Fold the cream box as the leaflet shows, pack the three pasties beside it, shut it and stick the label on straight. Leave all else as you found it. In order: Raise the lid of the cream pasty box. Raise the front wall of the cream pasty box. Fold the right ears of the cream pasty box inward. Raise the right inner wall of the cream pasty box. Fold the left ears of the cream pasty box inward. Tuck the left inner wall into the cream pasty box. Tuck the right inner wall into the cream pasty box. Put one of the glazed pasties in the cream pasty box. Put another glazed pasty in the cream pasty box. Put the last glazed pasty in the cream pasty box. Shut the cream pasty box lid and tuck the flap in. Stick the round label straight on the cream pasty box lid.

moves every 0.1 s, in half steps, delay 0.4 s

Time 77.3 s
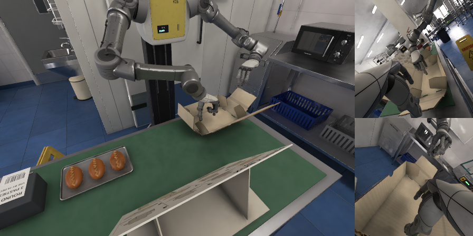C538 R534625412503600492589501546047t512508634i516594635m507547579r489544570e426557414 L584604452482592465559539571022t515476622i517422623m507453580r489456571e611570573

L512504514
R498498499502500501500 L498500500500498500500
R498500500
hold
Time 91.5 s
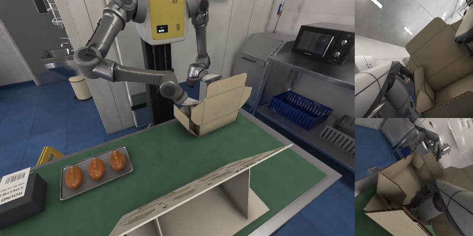C538 R518626398517593469587501549000t517543634i524558635m506555635r488551630e406558417 L557615443546572448453570554096t508513632i526423636m506378634r487379629e547613566

Rt497525489 Lt500499501i503510497
Rt497525489 Lt498509502i503505498
Rt497525489
Rt497525489 Lt497518498i499495500
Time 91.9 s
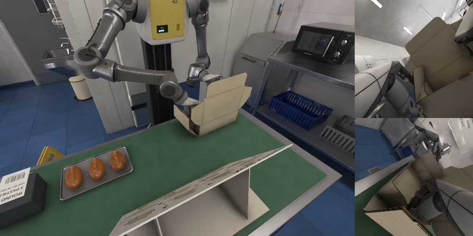C538 R518626398517593469587501549000t517543634i525558636m506555635r488551630e406558417 L557615443546572448453570554068t512488633i523430636m506378634r487379629e547613566

Rt496525489m500497498 Lt498510498i498492500
Rt496525489 Lt499505499i497489500
Rt496525489 Li498492500
Rt496525489 Lt500498500i501497501
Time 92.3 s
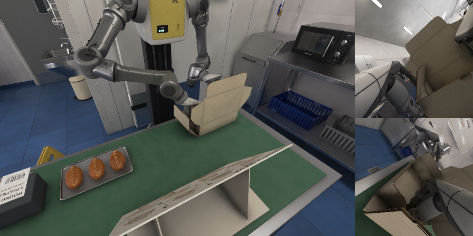C538 R518626398517593469587501549000t517543634i525558636m506555635r488551630e406558417 L557615443546572448453570554074t511496635i526432635m506378634r487379629e547613566

Rt496525489 Lt501496500i503505501
Rt496525489 Lt501495501i504508501
Rt496525489 L496500493500498500500t501494501e506498484
Rt496525489 L494502483500496500500t501494501e509500469
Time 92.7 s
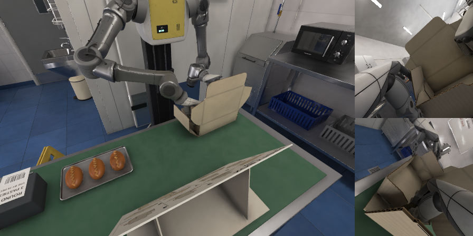C538 R518626398517593469587501549000t517543634i525558636m507555635r488551630e406558417 L557616443546572448453569555088t510504634i522422635m506378634r487379629e547613566

Rt496525489 L490508478506492499500e507500453
Rt496525489 L488514478514488497500e504500441
Rt496525489 L488520478521484493500e502498434
Rt496525489 L493522479525484492500e488498435
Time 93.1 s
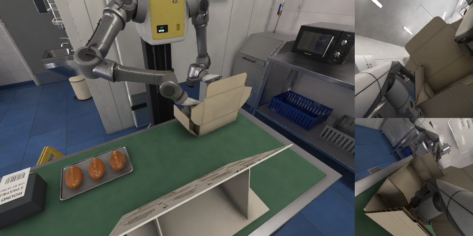C538 R518626398517593469587501549000t517543634i525558636m507555635r488551630e406558417 L556615442546572448452570554083t510502634i526427637m506378634r487379629e547613565

Rt496525489m500497499 L497522482529484493500e470500440
Rt496525489r501498499 L500522485533484494500e463498443
Rt496525489 L502516491524490496500
Rt496525489 L503508497512496499500
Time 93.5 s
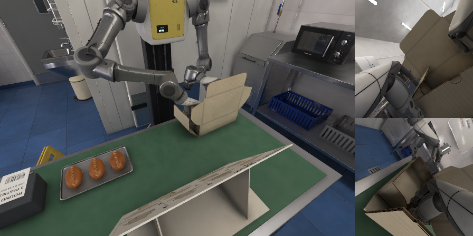C538 R518627398517593469587501549000t517543634i525558636m507555635r488551630e407558417 L554618439553574460450566556081t510500634i526428636m506378634r487379629e548612555

Rt495525489
Rt495525489
Rt495525489
Rt495525489 L509510502506498500500
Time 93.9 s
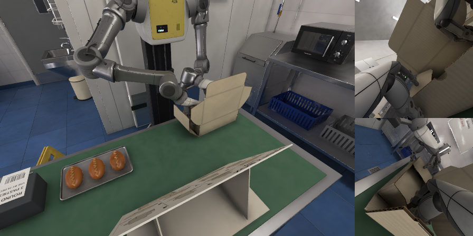C538 R518627398517593469587501549000t517543634i525558636m507555635r489551630e407558418 L554621437559578478448558563081t510500634i526429636m506378634r487379629e542612545

Rt495525489 L513516503510500499500
Rt495525489 L513520509513504501500t500503500
Rt495525489 L512520515513508501500t499505500
Rt495525489 L508514523510520499500t499506499
Rt495525489 L504508530506532500500t500501500
